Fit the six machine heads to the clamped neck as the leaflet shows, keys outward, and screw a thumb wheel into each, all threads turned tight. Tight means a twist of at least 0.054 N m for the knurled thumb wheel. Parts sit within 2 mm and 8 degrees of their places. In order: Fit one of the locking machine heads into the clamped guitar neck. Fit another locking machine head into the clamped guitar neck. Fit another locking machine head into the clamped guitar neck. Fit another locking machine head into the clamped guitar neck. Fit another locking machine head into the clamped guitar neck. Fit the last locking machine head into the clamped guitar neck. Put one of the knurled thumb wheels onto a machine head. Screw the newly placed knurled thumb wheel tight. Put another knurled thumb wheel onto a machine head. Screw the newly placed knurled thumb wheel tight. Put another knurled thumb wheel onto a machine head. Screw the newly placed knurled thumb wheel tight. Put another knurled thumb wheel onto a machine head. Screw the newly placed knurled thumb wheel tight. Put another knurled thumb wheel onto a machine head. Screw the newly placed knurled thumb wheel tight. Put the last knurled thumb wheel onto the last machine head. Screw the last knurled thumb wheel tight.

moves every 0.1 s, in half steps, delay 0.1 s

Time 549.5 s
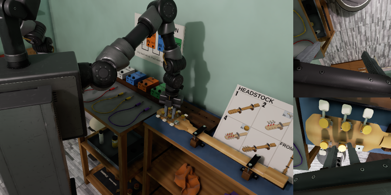C532 R536686505500600500596500471027e517557515 L381657527500600500406500467110e342550489

R500500500500372500500e492506511
R500500500502372500500
R500500498500370500500e490506513
R500500498500370500500
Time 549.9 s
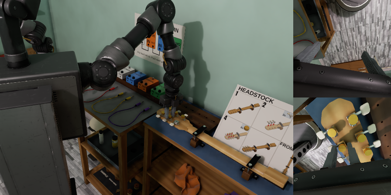C532 R536686505500600500582500557027e516558517 L381657527500600500406500467110e342550489

R500498500500374500500e490506513
R498498500500372502495
R500500500500372500500e490508513
R500500500500400500495
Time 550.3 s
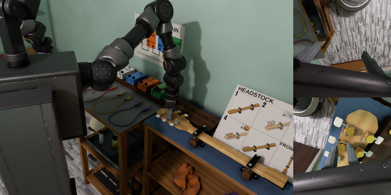C532 R536686505500600500507500600022e514559519 L380657527500600500406500467110e342550489

R500500500500446500500
R500498500500482500495
R500500500500498500500
hold
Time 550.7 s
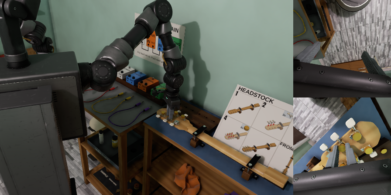C532 R536686505500600500472500596018e513560520 L381657527500600500406500467110e342550489

hold
hold
R500500500500550500500e502498498
R500500500500600500500
R498500498500626500500e507494491
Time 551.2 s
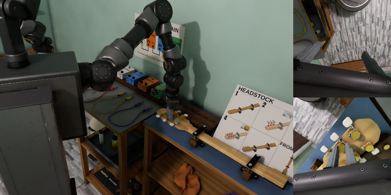C532 R536686505500600500493500600018e514560520 L380657527500600500406500467110e342550489

R498500498500626500500
R498500498500626500500e507496491
R498500500500628500500
R498500500500628500500e507496491
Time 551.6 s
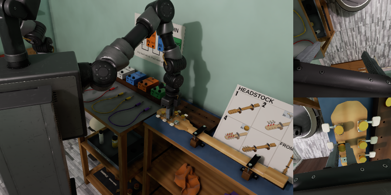C532 R536686505500600500573500568018e515559518 L381657527500600500406500467110e342550489

R498500500500626500500
R500500498500628500500e507496491
R500500498500626500500
R500500498500628500500e507496491
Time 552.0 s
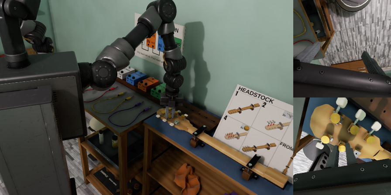C532 R536686505500600500599500486018e517558516 L381657527500600500406500467110e342550489

R498500500500628500500
R498500500500628500500e505496493
R498500500500628500500
R500498500500628500500e505496491
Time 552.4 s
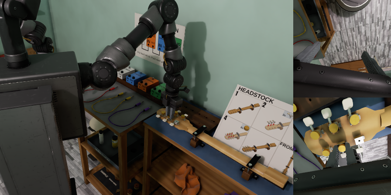C532 R536686505500600500552500414018e519557513 L381657527500600500406500467110e342550489

R500498500500628500500
R498500500500626500500e507496491
R498500498500626500500
R498500498500626500500e507498493
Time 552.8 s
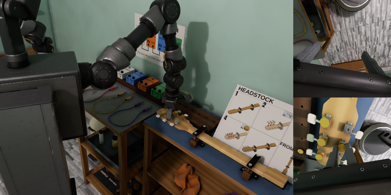C532 R536686505500600500466500406018e520556511 L381657527500600500406500467110e342550489

R498498498500628502500
R498498500500628502500e505498491
R500498500500628500500
R500500500500626500500e505498493
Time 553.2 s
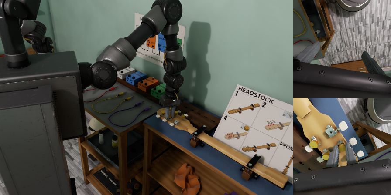C532 R536686505500600500405500468018e522555509 L381657527500600500406500467110e342550489

R498500500500618500500
R498500500500578500500
hold
R500498498500506502500
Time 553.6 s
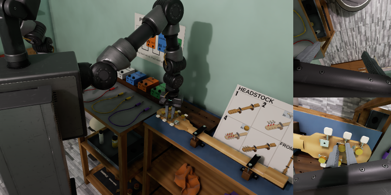C532 R536686505501600500406500533018e523555507 L381657527500600500406500467110e342550489

hold
R498498500500500500500
R498500500500500500510
R498500500500500500509
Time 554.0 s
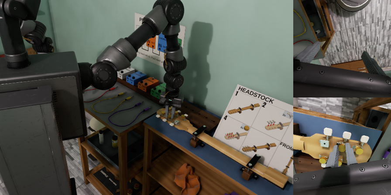C532 R536686505500600500406500534018e523555507 L381657527500600500406500467110e342550489

hold
hold
hold
R500498500500468500500
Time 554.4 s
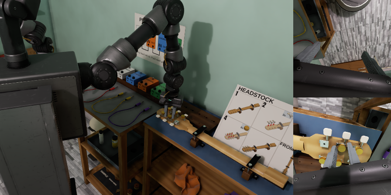C532 R536686505500600500406500534027e523555507 L381657527500600500406500467110e342550489

R500498500500420500500e492502511
R500500500500386500500
R500500500500374500500e490504515
R500500500500372500500
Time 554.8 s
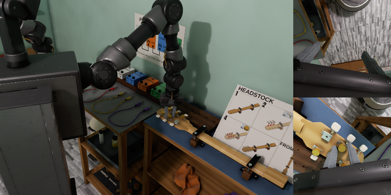C532 R536686505500600500402500478027e522555508 L380657527500600500406500467110e342550489

R500498498500370500500e490502513
R500498498500370500500
R500498500500372500500e490504513
R500500500500374500500
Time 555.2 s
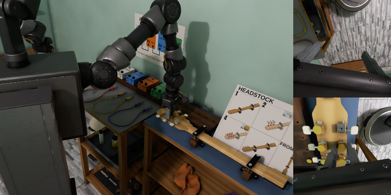C532 R536686505500600500457500410027e521555510 L381657527500600500406500467110e342550489

R498500500500372500500e490504513
R498500500502370500500
R500500500500372500500e490504513
R500500500500372500500e490506515
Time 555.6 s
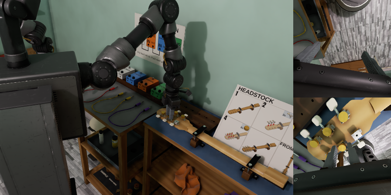C532 R536686505500600500543500410027e519556512 L380657527500600500406500467110e342550489

R500498500500372500500
R500498500500370500500e493506509
R500498500500370500500
R500500498500372500500e490506513
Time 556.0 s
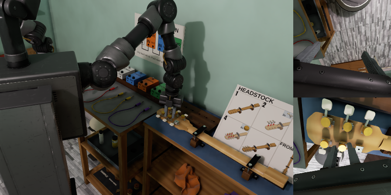C532 R536686505500600500597500477027e517557515 L381657527500600500406500467110e342550489

R500500498500372502500
R500500500500374502500e492506513
R500498500500374500500
R498498500500372500500e490506513
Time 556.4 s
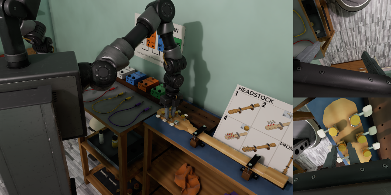C532 R536686505500600500579500562027e516558517 L381657527500600500406500467110e342550489

R498500500500370500495
R500500500500370500500e490508511
R500500500500374500500
R500498498500402500495e493506509
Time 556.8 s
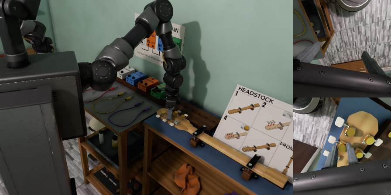C532 R536686505500600500501500600022e514559519 L381657527500600500406500467110e342550489

R498498500500450502500
R500500500500486500495
R500500500
hold
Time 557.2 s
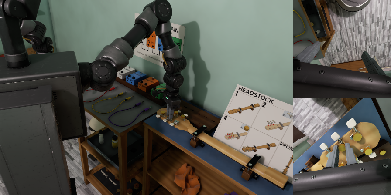C532 R536686505500600500468500595018e513560520 L381657527500600500406500467110e342550489

R500498500500502500505
hold
R500500500500500500500
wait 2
R498498500500508500500
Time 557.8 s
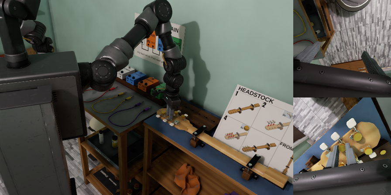C532 R536686505500600500468500595018e513560520 L380657527500600500406500467110e342550489

R498500500500550500500
R500500500500594500500e505496493
R500500498500620500500
R500500498500626500500e507496491
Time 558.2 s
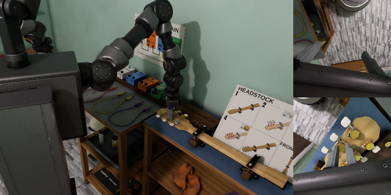C532 R536686505500600500500500600018e514559520 L381657527500600500406500467110e342550489

R498500500500626500500
R498500498500628500500e507496491
R498500498500628500500
R498500498500628500500e507496491
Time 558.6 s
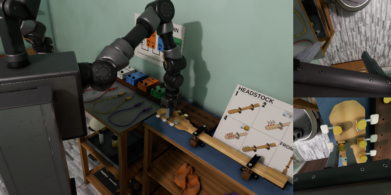C532 R536686505500600500577500564018e515558517 L381657527500600500406500467110e342550489

R498500500500626500500
R498500500500628500500e507496493
R498500500500628500500
R498500498500626500500e507498493
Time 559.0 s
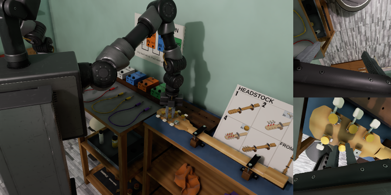C532 R536686505500600500598500480018e517557515 L381657527500600500406500467110e342550489

R498500498500626500500
R498500500500628500500e508498489
R498500500500626502500
R500500500500626502500e507498491
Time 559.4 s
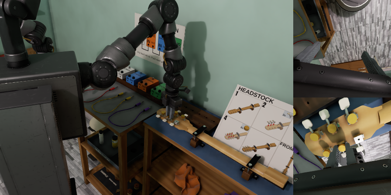C532 R536686505501600500546500411018e519556513 L381657527500600500406500467110e342550489

R500502500500626500500
R500502500498626500500e505500495
R498500500500626500500
R498500500500626500500e507498491
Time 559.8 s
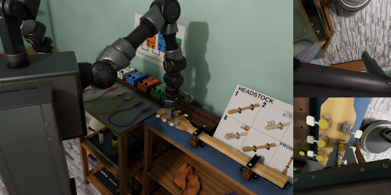C532 R536686505500600500460500408018e520556511 L380657527500600500406500467110e342550489

R498500500500628500500
R498500500500628500500e507500491
R498500500500628500500
R500500500500618500500e507500491
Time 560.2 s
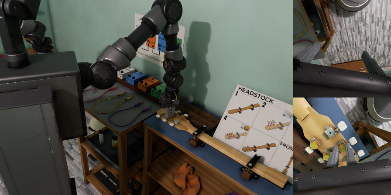C532 R536686505500600500404500473018e522555508 L381657527500600500406500467110e342550489

R500500500500578502500
hold
R498500500500506500500
hold
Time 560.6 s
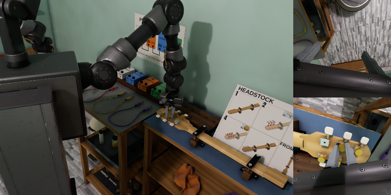C532 R536686505500600500404500528018e523555507 L381657527500600500406500467110e342550489

hold
hold
R500500500500500500510
hold
hold
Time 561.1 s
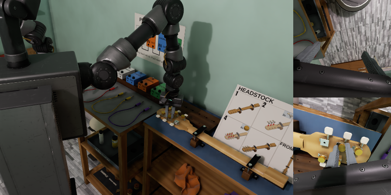C532 R536686505500600500404500528018e523555507 L381657527500600500406500467110e342550489

hold
R500500498
hold
R498500500500474500500
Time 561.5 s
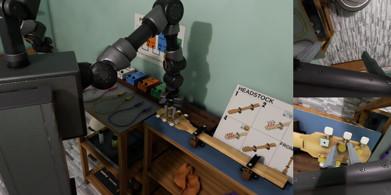C532 R536686505500600500404500528028e523555507 L381657527500600500406500467110e342550489

R498500500500428500500e495502507
R500500500500392500500
R500498500500380500500e490504513
R500498500500378500500
